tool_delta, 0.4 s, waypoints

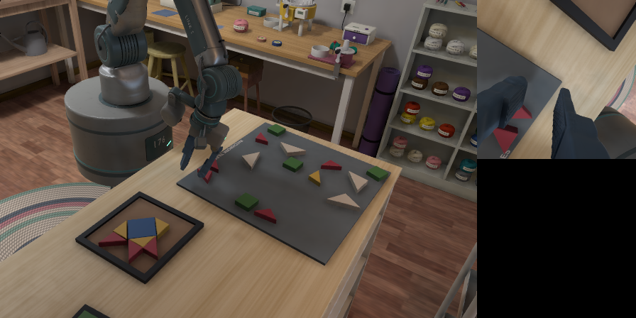R -93 606 843, -30 95 8, -91 -31 27, 34. Base. Camera 676, 4 57 82, 100 -6 0

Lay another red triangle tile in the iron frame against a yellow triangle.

R414469504502516448500 B500500500
